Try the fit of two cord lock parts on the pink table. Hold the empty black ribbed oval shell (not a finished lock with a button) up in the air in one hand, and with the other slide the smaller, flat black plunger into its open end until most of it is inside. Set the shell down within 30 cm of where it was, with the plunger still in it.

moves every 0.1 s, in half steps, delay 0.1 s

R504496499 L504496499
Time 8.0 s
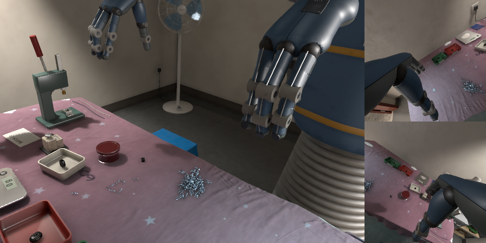C527 R454558492500600500433500426154t526483696i537667699m507668700r478668694e540410502 L549558378500600500567500574153t526517696i537333698m507332700r478331694e653423368

Ri499500500m500497500 L504498499
Ri496500500m500469498r500484502
Ri493500499m501431477r500434490
Ri492500499m503416440r502407454
R502496502i494501499m503441434r504424417
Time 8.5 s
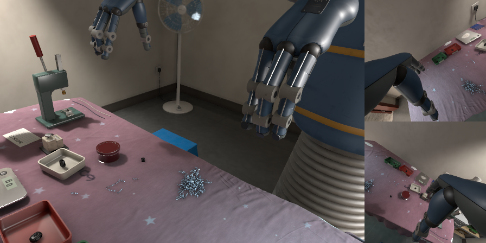C527 R454558492500600500433500426130t526483696i531666698m508611685r478619690e540410502 L549558378500600500567500574153t526517696i537333698m507332700r478331694e653423368

Rm502476455r504467429
Ri499500500m501494483
Rm501498490r500500490
Rm501500493
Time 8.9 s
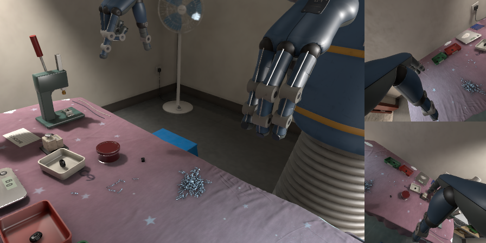C527 R454558492500600500433500426111t527482696i527668697m510570627r482565610e540410502 L549558378500600500567500574153t526517696i537333698m507332700r478331694e653423368

Li499500500m500503500
Li496500500m500531498r500517502
Li493500499m501569477r500566490
Li492500499m503584440r502593454
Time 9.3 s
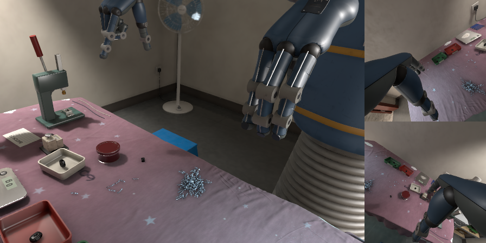C527 R454558492500600500433500426111t526482696i527667697m511570620r481565607e540410502 L549558378500600500567500574147t526517696i534333698m507355698r478344695e653423368

Li494500499m503559434r504576417
Li497500500m502524455r504533429
hold
Lm500502490r500500490
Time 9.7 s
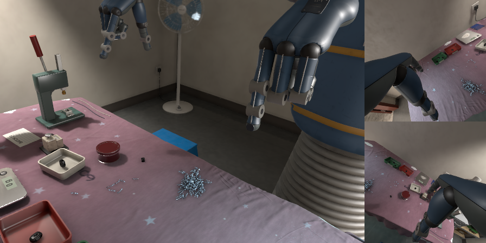C527 R454558492500600500433500426111t526482696i527667697m511570620r481565607e540410502 L549558378500600500567500574110t527518696i527333697m510430628r482436612e653423368

Rt500501500i500499500 Lt500499500m501500493
R499502494500506500500t500509502i500491503 Lt500491502i499508502
R493512483500516502500t500514502i500487502 Lt500486502i500511502
R485524470500528502500t500514501i499483501 Lt500487501i500510501
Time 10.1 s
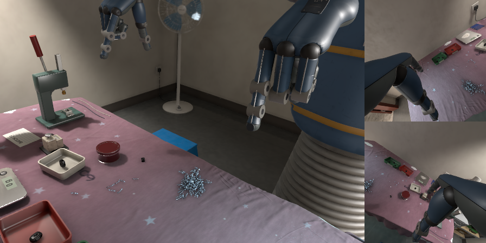C527 R454559492500600500432500427103t526487697i527662699m511570620r481565607e540410501 L549558378500600500567500574102t526513697i526339699m511430620r481436607e653423368

R479532459500538502500 Lt500492500i500513500
R476538451500544502500i500489500 Li500512500
R474542450500546502500t500500498i500487500 Li500512500
R473542448501548504500t500503498i500487500 Lt500496498i500512500
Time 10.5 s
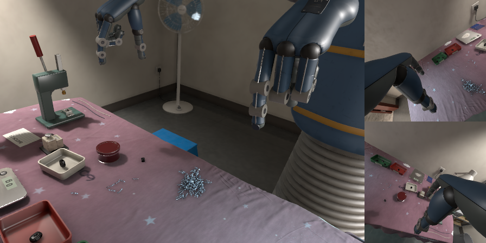C527 R450565485500600500418500443081t527500699i526643700m511570620r481565607e539414492 L549558378500600500567500574082t527501699i527355700m511430620r481436607e653423368

R474542450501548504500t500510500i500488500 Lt500490500i500512500
R473542448499548504500t500512500i500488500 Lt500488500i500512500
R471542448499548504500t500511500i500488500 Lt500488500i500512500
R471542448499546504500t500511500i500488500 L502496502t500489500i500512500
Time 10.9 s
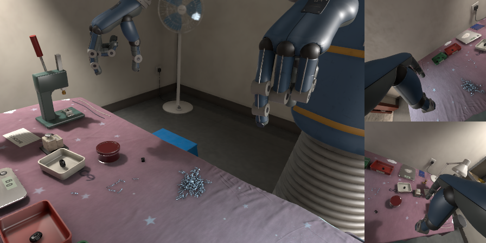C527 R445571478500600500407500464066t527508698i526628700m511570620r481565607e539418480 L549558378500600500567500574067t527492698i527369700m511430620r481436607e653423368

R471542448501546504500t500511500i501488500 Lt500489500i500512500
R471542448501546504500t500511500i501488500 Lt500489500i501512500
R471542448501548504500t500511500i501488500 Lt500490500i501512500
R471542448501548506500t500511500i500495500 Lt500490500i501512500
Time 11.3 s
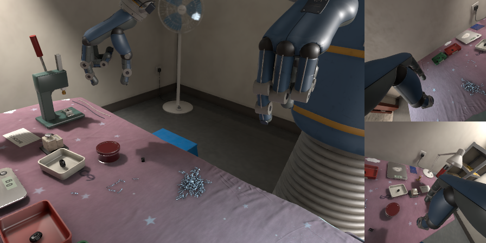C527 R439580468500600500400500494041t527523698i528611700m511570620r481565607e540430462 L549558378500600500567500574042t527476698i527386700m511430620r481436607e653423368

R471542446501548506500t500512500i501495500 Lt500489500i501510500
R471542446501548506500t500513500i500497500 Lt500488500i500505500
R471542446501546504500t500513500 Lt500487500i500503500
R473544446501546504500t500507499i501492499m500500498r500500498 Lt500487500
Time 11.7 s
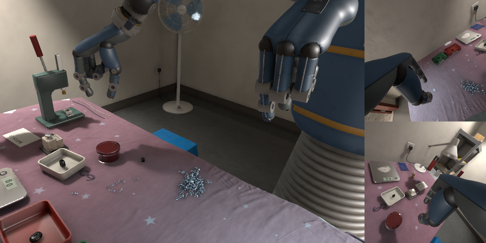C527 R434588460498600501402498521023t527539698i528605700m511570620r481565607e541441450 L549558378500600500567500574023t527463698i528397700m511430620r481436607e653423368

R471544446501546504500t500502500i500499500m499500500r500500499 Lt500497499i500505499m500500499r500500499
R470550440501546504500t500505499i501496499m499500499e473598460 Lt501490497i502513497m500500495r500499496
R465558433501544504500t501513497i502490497m500500496r500501496e464610467 Lt500498500i500502500m499500500r500500499
R460568429499536504500t500502500i499500500m501500500r500500501e455620475 Lt500491498i501506498m500500498r500500498
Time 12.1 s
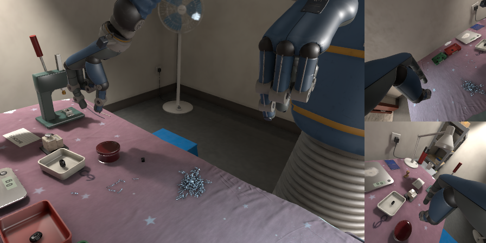C527 R429595452498600502410498544016t527544698i529601699m510570619r481565606e540451445 L549558378500600500567500574011t527453697i529404699m511430618r481435605e653423368

R458574426498526502500t499497501i498507501m500500502e456628479 Lt499502502i499492502m500500503r500500502
R460574429498514502500i498509502e457624487 L504496499t499502501
R463568435498506502500e463616494
R471558448e465602500
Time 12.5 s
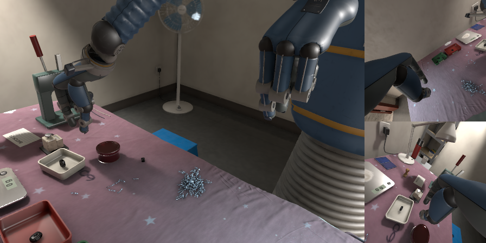C527 R421608439499600503420497560015t526546698i528603700m511570620r481565607e532473441 L549558378500600500567500574010t526451698i529400700m511430620r481435606e653422368

R477546459e474586502
R485530472e477564506
R491516481
hold
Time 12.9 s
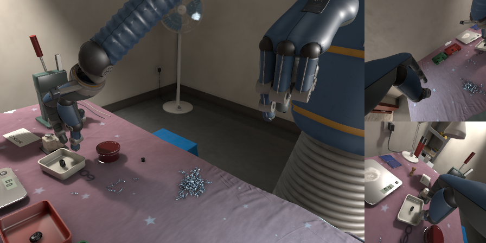C527 R417617432498600503421497561015t526546698i528604700m511570620r481565607e529482441 L549558378500600500567500574011t526452698i529399700m511430620r481435606e654422368

hold
hold
hold
hold
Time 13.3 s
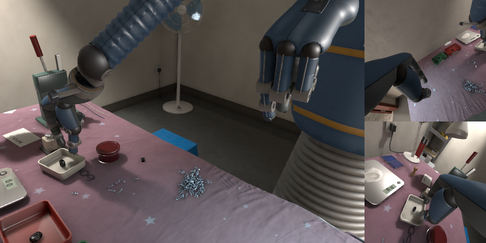C527 R416617431497600502420497560015t526546698i528604700m511570620r481565607e529483441 L549558378500600500567500574011t526452698i529399700m511430620r481435606e654423368

hold
R504492501 L504496501
Ri501500500 L506494501
hold
R504494501
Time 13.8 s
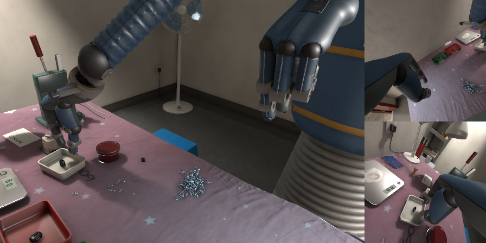C527 R416617431497600502420497560015t526546698i528604700m511570620r481565607e529482441 L549558378500600500567500574011t526452698i529399700m511430620r481435606e654422368

Ri499501500
hold
hold
R496506488500498500500
R490518477500496502500
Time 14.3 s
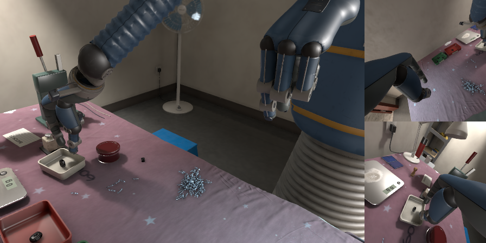C527 R416617431497600502420497560015t526546698i528604700m511570620r481565607e529482441 L549558378500600500567500574011t526452698i529399700m511430620r481435606e654422368

R487530470500494502500
R487534472500494502500
R491532481
R496530490
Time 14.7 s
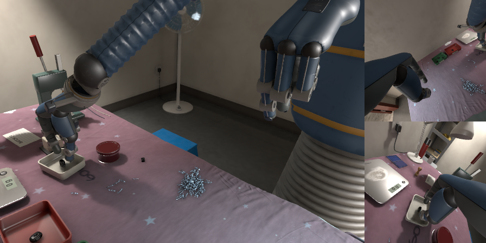C527 R414623427497600503419496558015t526546698i528604700m511570620r481565607e527491441 L549558378500600500567500574011t526452698i529399700m511430620r481435606e654422368

R502526498
R504522499
R504514499
R504506499
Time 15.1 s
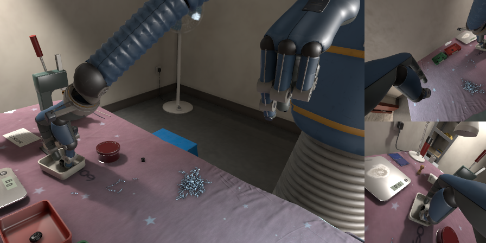C527 R413628426497600503418496558015t526546698i528604700m511570620r481565607e527495442 L550558378500600500567500574011t526452698i529399700m511430620r481435606e654422368

hold
R504498501
hold
Rm499500500
hold
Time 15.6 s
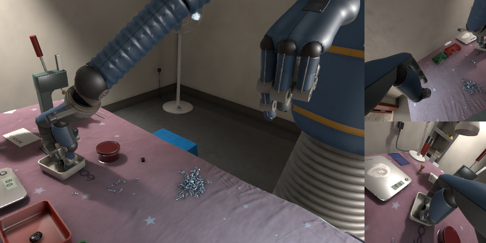C527 R413628426497600502418496558015t526546698i528604700m510570620r481565607e527496441 L549558378500600500567500574011t526452698i529399700m511430620r481435606e654422368

Ri501500500
Rt500505500i501496500
hold
Ri500496500
Rt500504500i501496500
Rt500504500i501496500
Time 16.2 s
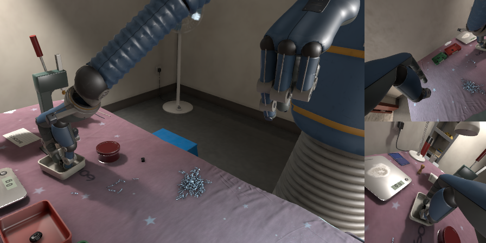C527 R413628426497600502418496558009t526551698i530600700m510570620r481565607e527496442 L549558378500600500567500574011t526452698i529399700m511430620r481435606e654422368

Rt500504500i501496500
Rt500504500i500496500
Rt500499500i500499500
Rt500502499i499498499m500500499r500500499
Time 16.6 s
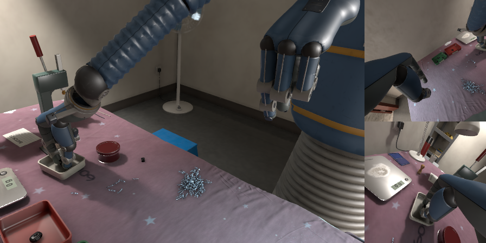C527 R413628426497600502418496558003t527554698i531596700m510570620r481565607e527496442 L549558378500600500567500574011t526452698i529399700m511430620r481435606e654422368

Rt500505498i500495498m501500495r500500496
Rt501509498i500493498m501499495r500500495
Rm501499495r500500495
Rm500500495r500500495
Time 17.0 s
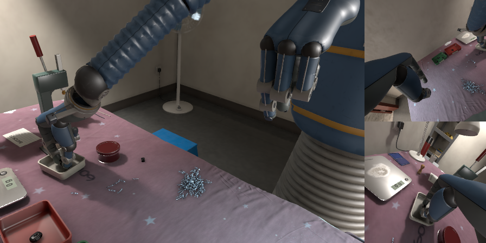C527 R413628426497600502418496558001t527555698i530595700m511570615r482565602e527496442 L549558378500600500567500574011t526452698i529399700m511430620r481435606e654422368

Ri501493498m500500495r500501495
Ri501492498m500500495r500501496
Rt500507498m500500495r500501496
Rm500500495r500501496
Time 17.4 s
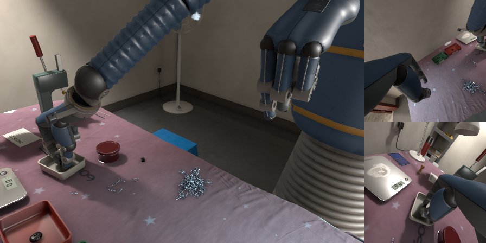C527 R413628426497600502418496558001t527556698i530595700m511570609r481566596e527496442 L549558378500600500567500574011t526452698i529399700m511430620r481435606e654422368

Ri501493498m500500495r500501496
R502492502
R502482502m500501497r500502497 L500498498504500501500
R504470501498498500500 L497498494511500502500
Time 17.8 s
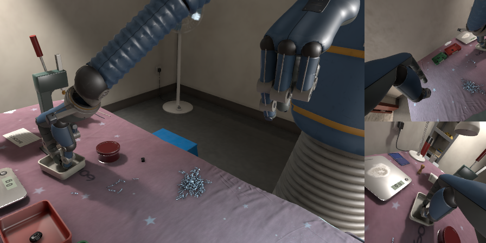C527 R413628426497600502418496558001t526556698i529595700m511570603r481567592e527495442 L549558378500600500567500574011t526452698i529399700m511430620r481435606e654422368

R506450499 L492498489517500503500
R510432496494494503500 L490498485521500505500
R517414495489484506500 L490498485523500504500
R528402497483476509500 L487498484523500504500
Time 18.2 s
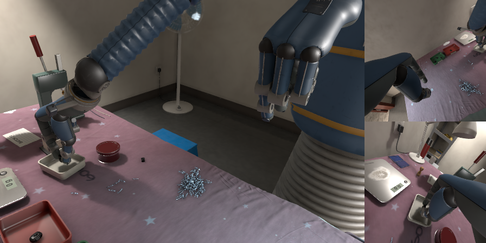C527 R414622426496600501417496556002t526556698i529595700m511571602r481568590e528489441 L548558377499600507567495574011t526452698i529399700m511430620r481435606e656425363

R536394496477468510500 L488498486523500506500
R541390493475466510500 L488498486523500506500
R545396491473464510500 L487498484523498506500
R551404488473464510500 L487500484523498506500
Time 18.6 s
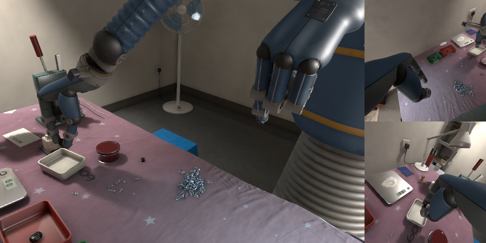C527 R418606424491599488410497542002t526556698i529595700m511571602r481568590e536468439 L545558375497598521567486573011t526452698i529399700m511430620r481435606e660430354

R558420484473464510500 L487500484523498506500
R566432479473464510500e529450503 L487502484523500506500
R575446476473464510500e528468497 L487500484523500506500
R582456470473464510500e523482494 L487500484523500506500
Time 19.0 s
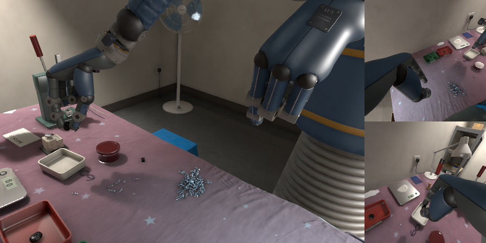C527 R426592421487595471403494523002t526556698i529595700m511571602r481568590e544454440 L542558374495594534567478571011t526452698i529399700m511430620r481435606e664437345

R586466470473464510500 L487500484523498506500
R588472467473464510500 L487500484523498506500
R588474467473462510500 L487500484523498506500
R588474466471462509500 L487502484523500506500
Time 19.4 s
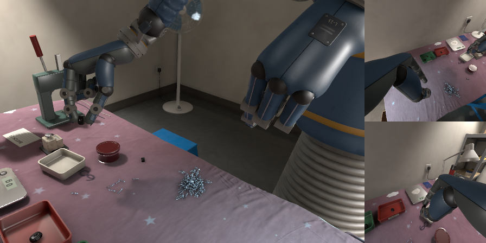C527 R441584414488587453401488502002t526556698i529595700m511571602r481568590e551451437 L539559371493588548568469567011t526452698i529399700m511430620r481435606e668449336

R588474466471462509500e472510513 L487502484525500506500
R588476466471462509500e466518514 L488502486525500506500
R587476464471460509500e461524512 L488500486525498506500
R587476464471460509500e458528513 L488502486523498504500
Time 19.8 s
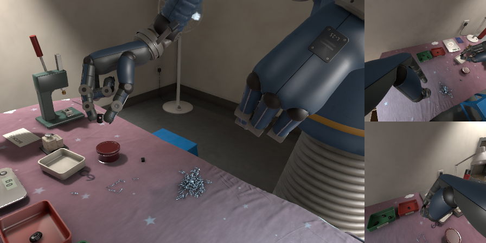C527 R455580408493579439404479484002t526556698i529595700m511571602r481568590e549451438 L536559370491580559569462562011t526452698i529399700m511430620r481435606e671460329

R585476464471460509500 L485500484523498506500
R585476464469460509500 L488502486523500504500
R585478464469460511500 L487504484523498506500
R585476464469460511500 L488504486525498506500
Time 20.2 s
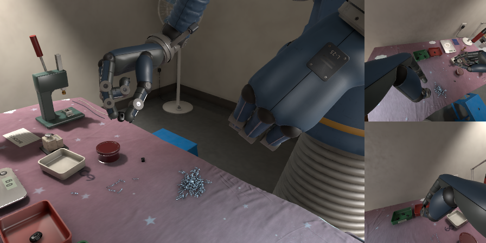C527 R468575402501570428410470469002t526556698i529595700m511571602r481568590e545453439 L534559368489572568569456557011t526452698i529399700m511430620r481435606e672468326

R585476464471460511500e462550504 L488504488525498506500
R585476462471458509500e465556500 L488502486525498506500
R585476460469458509500e469558497 L488502486523498506500
R583478460469458511500e469562497 L486502486523498506500
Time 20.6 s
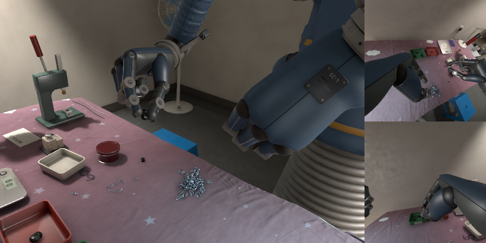C527 R482571396513559420420458457002t526556698i529595700m511571602r481568590e541459440 L531559366488562578570450551011t526452698i529399700m511430620r481435606e672479322

R583478460469460511500e470554501 L486504488523500504500
R583478462471460511500e458542517 L486504488525500504500
R583476460471460511500e445528535 L488502488525500504500
R583476460471460511500e437522547 L488504490523498506500
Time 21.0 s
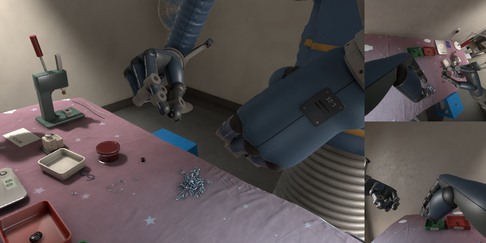C527 R496566389527547416435445448002t526556698i529595700m511571602r481568590e537465439 L528560364486551585571445544011t526452698i529399700m511430620r481435606e672490321

R577476463471462511500e435520551 L488502490523498506500
R571476466475466510500e438520553 L488504490521498505500
R558480472479472507500e445518549 L491502491517498503500
R545484477483478507500e452518544 L493500495512498502500
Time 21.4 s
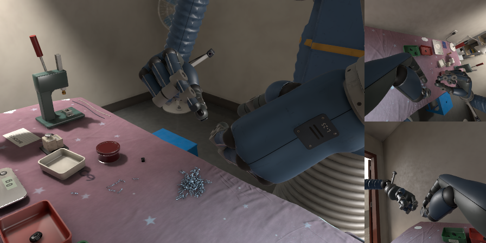C527 R510562382542536417450433446002t526556698i529595700m511571602r481568590e528466447 L526560362485539591573442537011t526452698i529399700m511430620r481435606e670500321

R530488485488484504500e461516537 L497498496509498503500
R517492491494490503500e468514529
R508496497e479512520 L502498500
Re487510510
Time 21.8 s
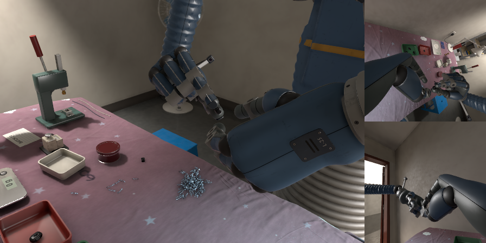C527 R517559379549531419458427446002t526556698i529595700m511571602r481568590e521466454 L524560362484532593573441533011t526452698i529399700m511430620r481435606e670504322

R502500500 L502498502500500500500
hold
hold
L504496499
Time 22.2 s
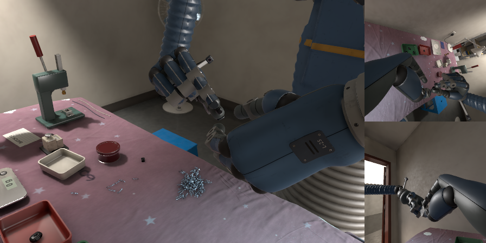C527 R517560379550531419458427446002t526556698i529595700m511571602r481568590e521466455 L524560362484532593573441533011t526452698i529399700m511430620r481435606e670505322

Rt499507498i501492498m500501499
hold
hold
hold
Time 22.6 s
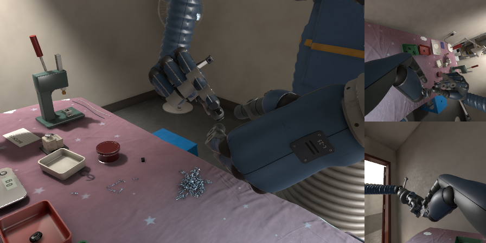C527 R517560379550531419458427446002t525556697i529595700m511572601r481568590e521466455 L524560362484532593573441533011t526452698i529399700m511430620r481435606e670505322

R504498501
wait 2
L496494515
L488492528
L484492539
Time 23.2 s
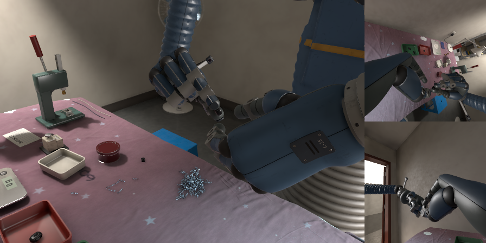C527 R517560379550531419458427446002t524556697i529595700m511572601r481568590e521467455 L524560362484532593573441533011t526452698i529399700m511430620r481435606e669504322

L486494539500502500500
L491498534
L495502529
Rt502507498 L498504525
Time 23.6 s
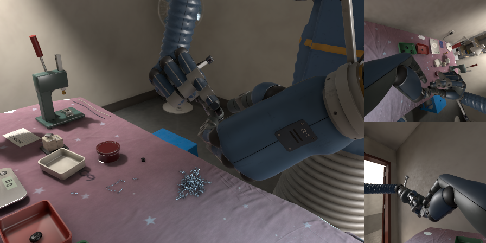C527 R517560379550531419458427446002t524556697i529595700m511572601r481568590e521467455 L522560368485532593573440532011t526452698i529399700m511430620r481435606e667504323

L501504520
L502500514
L502498510
hold
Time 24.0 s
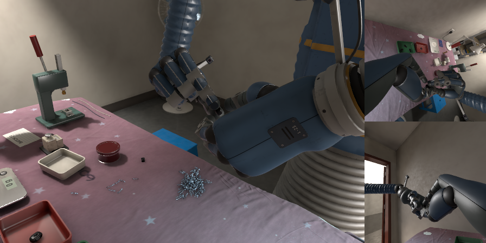C527 R517560379550531419458427446002t525556697i529595700m511572601r481568590e521467455 L521561371485532593573440532011t526452698i529399700m511430620r481435606e666504323

hold
hold
hold
Lt500494500i500506500
hold
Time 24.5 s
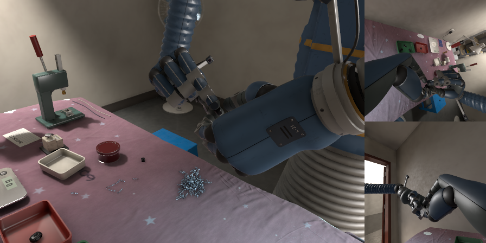C527 R517560379550531419458427446002t525556697i529595700m511572601r481568590e521467455 L521561372485532593573440532009t526451698i529400700m511430620r481435606e666504323

Lt500495500i500506500
Lt500496500i501506500
Lt500496500i501506500
Lt500496500i501506500
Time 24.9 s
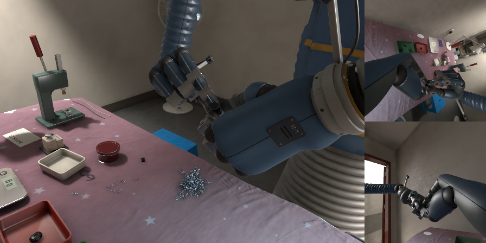C527 R517560379550531419458427446002t525556697i529595700m511572601r481568590e521467455 L521561372485532593573440532000t526444698i530408701m511430620r481435606e666504323

Lt500496500
Lt500494498i501508497m500500498r500500499
Lt501486495i502516494m500501495r500500495
Lt502480492i504522491m500501495
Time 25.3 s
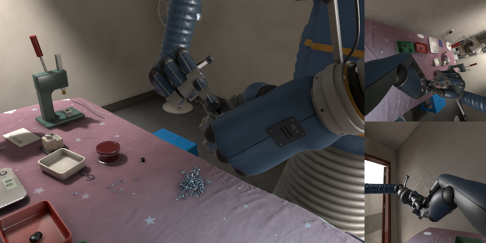C527 R517560379550531419458427446002t525556697i529595700m511572601r481568590e521467455 L521561372485532593573440532000t526443698i530411700m511430619r481435606e666504323

Lt502480493m500501495r500500495
Lm500500495r500500495
L504496499t502480494m500500495
Lm500500495r500499496
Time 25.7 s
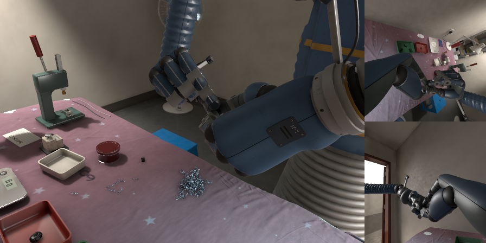C527 R517560379550531419458427446002t525556697i529595700m511572601r481568590e521467455 L521561372485532593573440532000t526442697i531412700m511431611r481435598e666504323

Lm500500495r500499496
Lm500500495r500499496
Lm500500495r500499496
hold
